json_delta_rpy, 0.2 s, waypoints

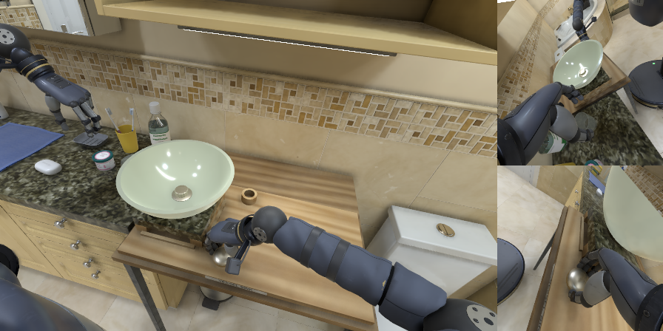R 396 -34 906, 0 0 -100, 9 100 0, 48, tips 16 17 124, 21 79 125, 4 80 125, -13 75 122, -27 77 109. L 411 424 1134, 0 0 -100, -27 96 0, 65, tips 15 -7 125, 24 -86 126, 6 -87 126, -10 -40 66, -21 -39 60. Camera 107 -207 1481, 72 31 -62, 44 -89 7

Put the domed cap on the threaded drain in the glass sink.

{"right": {"position": {"x": -0.6, "y": -1.2, "z": 17.1}, "grip": 0.34, "thumb": {"thumb_x": 0.8, "thumb_y": 15.5, "thumb_z": -2.8}, "index": {"index_x": -0.2, "index_y": -11.2, "index_z": -1.1}, "middle": {"middle_x": 0.1, "middle_y": -7.6, "middle_z": -1.0}, "ring": {"ring_x": 0.0, "ring_y": -1.0, "ring_z": 0.0}, "little": {"little_x": -1.0, "little_y": -1.9, "little_z": 0.0}}, "left": {"thumb": {"thumb_x": 0.6, "thumb_y": -0.1, "thumb_z": 0.0}, "index": {"index_x": 0.0, "index_y": -0.1, "index_z": 0.0}, "middle": {"middle_x": -0.6, "middle_y": 0.1, "middle_z": -0.1}, "ring": {"ring_x": -0.1, "ring_y": -0.8, "ring_z": -0.9}, "little": {"little_x": 0.2, "little_y": 0.1, "little_z": 0.0}}}
